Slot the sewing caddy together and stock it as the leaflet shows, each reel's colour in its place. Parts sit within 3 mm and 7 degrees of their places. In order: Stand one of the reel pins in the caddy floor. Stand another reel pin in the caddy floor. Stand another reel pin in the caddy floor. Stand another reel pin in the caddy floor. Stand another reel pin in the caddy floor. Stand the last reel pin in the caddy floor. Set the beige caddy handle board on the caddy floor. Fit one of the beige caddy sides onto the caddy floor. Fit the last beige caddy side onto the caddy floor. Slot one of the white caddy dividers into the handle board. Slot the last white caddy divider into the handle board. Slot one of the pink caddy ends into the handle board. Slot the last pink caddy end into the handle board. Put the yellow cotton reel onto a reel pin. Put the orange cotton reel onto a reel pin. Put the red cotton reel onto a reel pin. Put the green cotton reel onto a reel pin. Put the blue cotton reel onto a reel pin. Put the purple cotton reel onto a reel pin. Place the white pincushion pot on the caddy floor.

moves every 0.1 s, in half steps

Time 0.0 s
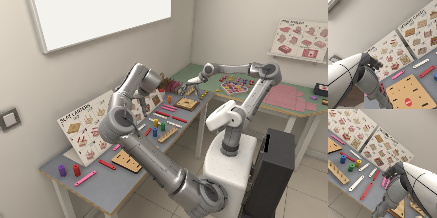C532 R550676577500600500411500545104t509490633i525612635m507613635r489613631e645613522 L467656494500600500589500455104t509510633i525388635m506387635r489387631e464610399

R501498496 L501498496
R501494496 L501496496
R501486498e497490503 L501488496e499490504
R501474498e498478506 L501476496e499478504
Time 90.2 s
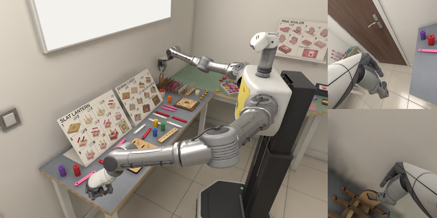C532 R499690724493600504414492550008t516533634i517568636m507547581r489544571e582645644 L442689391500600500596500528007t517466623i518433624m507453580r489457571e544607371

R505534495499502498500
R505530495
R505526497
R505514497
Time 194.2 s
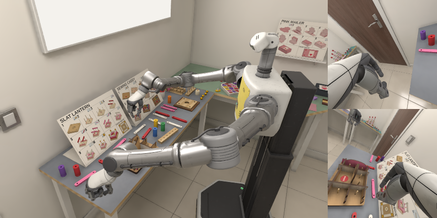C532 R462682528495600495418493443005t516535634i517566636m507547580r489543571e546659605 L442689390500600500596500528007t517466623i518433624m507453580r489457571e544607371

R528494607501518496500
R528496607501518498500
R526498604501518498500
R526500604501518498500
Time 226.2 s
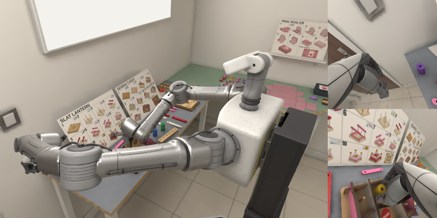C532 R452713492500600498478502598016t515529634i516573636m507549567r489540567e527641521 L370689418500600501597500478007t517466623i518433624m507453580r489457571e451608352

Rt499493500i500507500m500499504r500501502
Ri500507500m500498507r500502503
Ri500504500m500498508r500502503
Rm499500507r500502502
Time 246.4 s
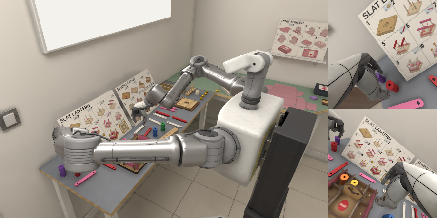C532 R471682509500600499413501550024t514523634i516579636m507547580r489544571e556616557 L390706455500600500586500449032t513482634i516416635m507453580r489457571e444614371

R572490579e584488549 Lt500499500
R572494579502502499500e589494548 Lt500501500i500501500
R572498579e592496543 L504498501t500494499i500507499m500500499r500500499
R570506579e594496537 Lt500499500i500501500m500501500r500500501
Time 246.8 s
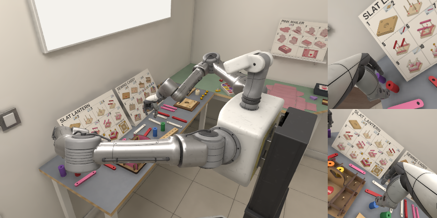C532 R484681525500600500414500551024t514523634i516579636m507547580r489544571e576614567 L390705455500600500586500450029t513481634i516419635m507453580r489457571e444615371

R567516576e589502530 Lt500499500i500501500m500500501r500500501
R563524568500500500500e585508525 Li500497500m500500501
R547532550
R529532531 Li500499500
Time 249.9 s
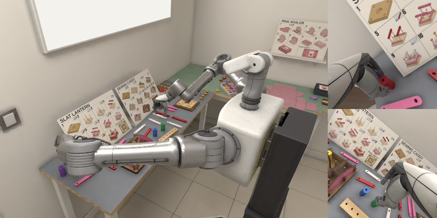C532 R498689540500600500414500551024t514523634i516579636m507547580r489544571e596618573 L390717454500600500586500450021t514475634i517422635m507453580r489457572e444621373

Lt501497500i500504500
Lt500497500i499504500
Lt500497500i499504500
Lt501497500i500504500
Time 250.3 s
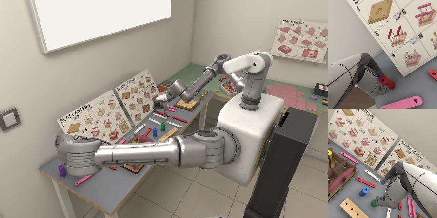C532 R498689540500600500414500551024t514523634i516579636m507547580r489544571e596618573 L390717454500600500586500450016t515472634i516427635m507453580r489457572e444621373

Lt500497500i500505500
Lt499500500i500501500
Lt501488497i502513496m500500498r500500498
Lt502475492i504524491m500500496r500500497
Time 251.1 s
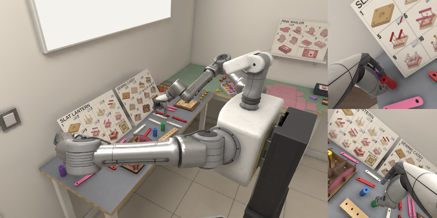C532 R498689540500600500414500551024t514523634i516579636m507547580r489544571e596618573 L390712454500600500586500450011t515469634i523431635m507453575r489457566e444619372

L504446501t504469488m500500497r500500497
L504456501t504469487m500500497r500499497
L502478499t505468488m500500497r500499497
L502496499500500500500t505469488m500500497r500499497
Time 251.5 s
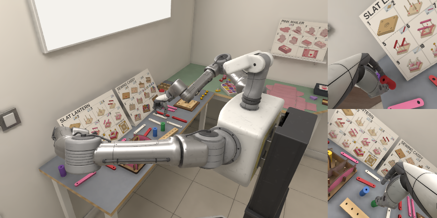C532 R498689540500600500414500551024t514523634i516579636m507547580r489544571e596618573 L390705454500600500586500450011t515469634i520430635m507453571r489456563e445615370

Lt505469488m500499497r500499498
hold
Li502531487m500499498r500498499
Lr499502504
Lr499502504
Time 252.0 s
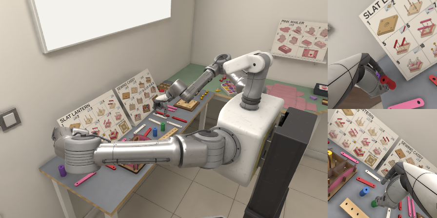C532 R498689540500600500414500551024t514523634i516579636m507547580r489544571e596618573 L390705454500600500586500450012t515469634i519430635m507452568r489454561e445615370

Lr500503503
Lr500503502
Lr500503502
Lr500503503
Lr501503503
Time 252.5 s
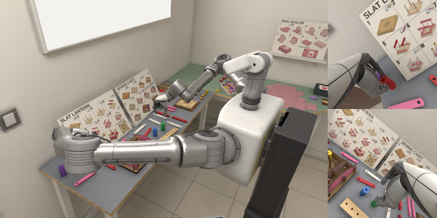C532 R498689540500600500414500551024t514523634i516579636m507547580r489544571e596618573 L390705454500600500586500450012t515469634i519430635m507452567r489460567e445615370

hold
hold
hold
L518476503
L535456507
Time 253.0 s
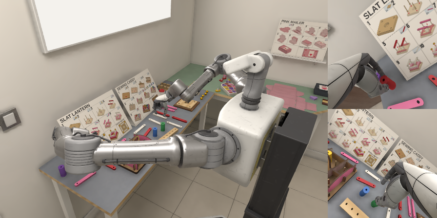C532 R498689540500600500414500551024t514523634i516579636m507547580r489544571e596618573 L391704454500600500586500450012t515469634i519430635m507452567r489462569e445614370

L562450514
L586458521
R504498501 L597464524
L601472525498500499500e502470515
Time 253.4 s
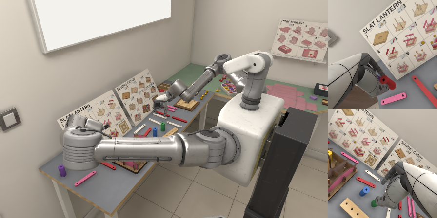C532 R498689540500600500414500551024t514523634i516579636m507547580r489544571e596618573 L408695458499600501586501450012t515469634i519430635m507452567r489462569e446607367

L603480525e500476525
L607486526498500499500
L605490524
L605494524
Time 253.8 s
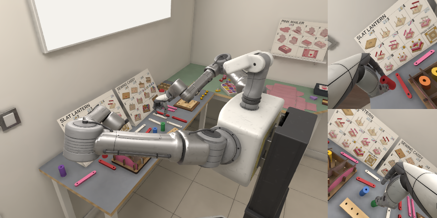C532 R498689540500600500414500551024t514523634i516579636m507547580r489544571e596617573 L430692463499600500587501450012t515469634i519430635m507452567r489462569e446603372

L605498526
L605504526
L601512525498500499500
L593522523
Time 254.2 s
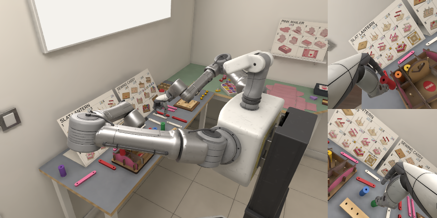C532 R498689540500600500414500551024t514523634i516579636m507547580r489544571e596617573 L452693469499600500587501450012t515469634i519430635m507452567r489462569e445604383

L568530516
L542534507
L520522501
hold
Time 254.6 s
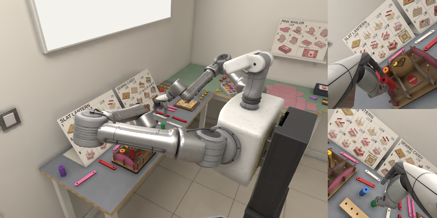C532 R498689541500600500414500551024t514523634i516579636m507547580r489544571e596617573 L462699471499600499587500450012t515469634i519430635m507452567r489462569e444609392

hold
hold
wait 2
L499498498
L499500498
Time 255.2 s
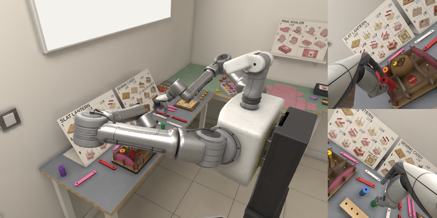C532 R498689541500600500414500551024t514523634i516579636m507547580r489544571e596617573 L462699471499600499586500450012t515469634i519430635m507452567r489462569e444609392

hold
hold
hold
L502508499500502500500
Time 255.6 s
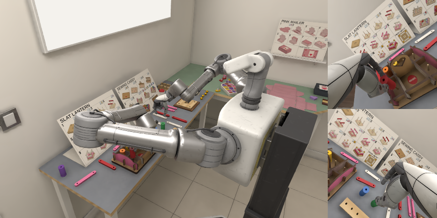C532 R498689541500600500414500551024t514523634i516579636m507547580r489544571e596617573 L462699471499600499587500450012t515469634i519430635m507452567r489462569e444609392

L503518497
L503520497
L502514499
hold
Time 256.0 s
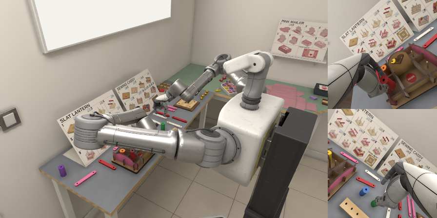C532 R498689541500600500414500551024t514523634i516579636m507547580r489544571e596617573 L462703471499600499586500449012t515469634i519430635m507452567r489462569e444612393

hold
hold
hold
L501510498
L501522498e499512510
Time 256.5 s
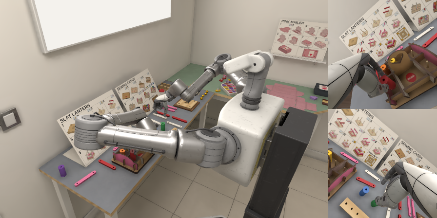C532 R498689541500600500414500551024t514523634i516579636m507547580r489544571e596617573 L462705471499600499586500449012t515469634i519430635m507452567r489462569e444613393

L502530499
L502534499
L501532498
L501524498
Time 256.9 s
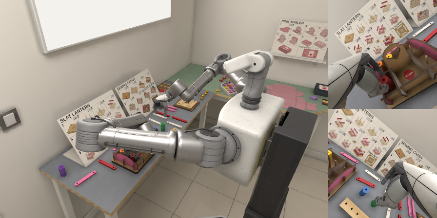C532 R498689541500600500414500551024t514523634i516579636m507547580r489544571e596617573 L462712471499600499586500449012t515469634i519430635m507452567r489462569e444617395

L502512499
hold
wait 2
Lt503484495i501516495r500501502
Lt500499500i500500501r500500499
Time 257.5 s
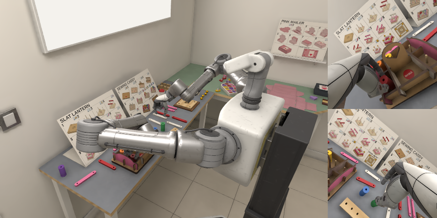C532 R498689541500600500414500551024t514523634i516579636m507547580r489544571e596617573 L462713471499600499586500449012t515469634i519430635m507452567r490462570e443618395

Lt500501500i500499500r500500499
hold
Lt500500499i500500499
Lt500501500
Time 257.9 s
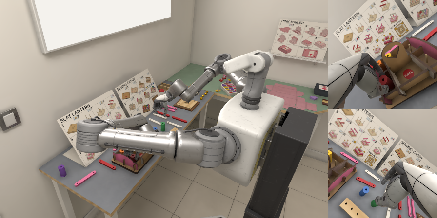C532 R498689541500600500414500551024t514523634i516579636m507547580r489544571e596617573 L462714471499600499586500449016t515471634i519428635m507452567r489462569e443618395

Lt499504500i500496500m500500501r500499501
Lt499508500i499492500m500501506r500497502
Lt499506500i498493500m500502508r500496502
Lt499502500i498497500m500502508r500496502
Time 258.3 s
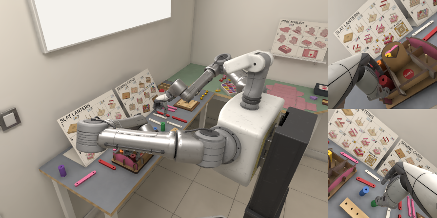C532 R498689541500600500414500551024t514523634i516579636m507547580r489544571e596617573 L462713471499600499586500449025t514478634i517420635m507453574r489459571e443618395

Li499501500m500500506
Lm500499504
Lm500499503
hold
hold
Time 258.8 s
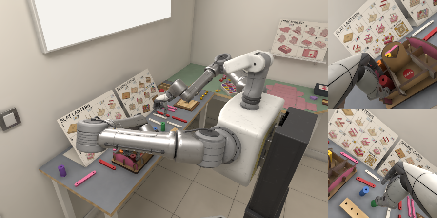C532 R498689541500600500414500551024t514523634i516579636m507547580r489544571e596617573 L462713471499600499586500449024t514477634i517422635m507453580r489457572e443618395

R509514515t500498500i500502500 L501478498
R514532535 L495458497
R520550549i500502500 L476450489
R522560551502502501500t500499500 L454450479
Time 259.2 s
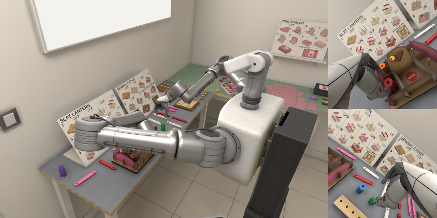C532 R500694546500600500414501551026t514521634i516581636m507547580r489544571e600621573 L461708471499600499586500449024t514477634i517422635m507453580r489457572e444613392

R516558540 L432452467500502500500
R510544523 L415454461
R504524507e500512500 L407456459
R502506501 L406458458e515468429
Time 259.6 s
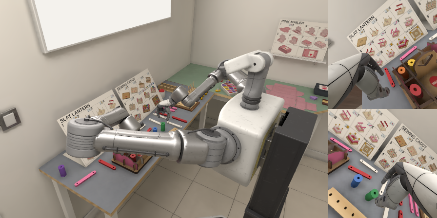C532 R503705553500600500414500551027t514521634i516581636m507547580r489544571e604627574 L442697463499600499586500448024t514477634i517422635m507453580r489457572e445605375

L407462459e514474438
L407462459502500501500e514482446
L409470459
L413478460
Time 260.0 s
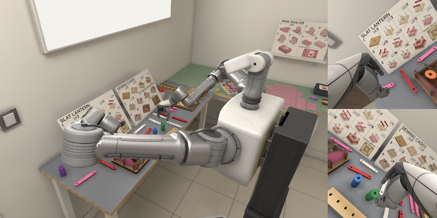C532 R503705553500600500414500551027t514521634i516581636m507547580r489544571e603626574 L422689455499600500585500448024t514477634i517422635m507453580r489457572e449600362

L432490469
L456500480
L480504490
hold
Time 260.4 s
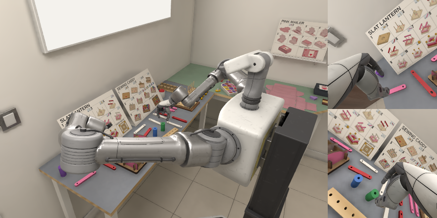C532 R503705553500600500414500551027t514521634i516581636m507547580r489544571e603626574 L410689450500600500585500448024t514477634i517422635m507453580r489457572e449601359

hold
hold
hold
hold
R501500498 L504498499
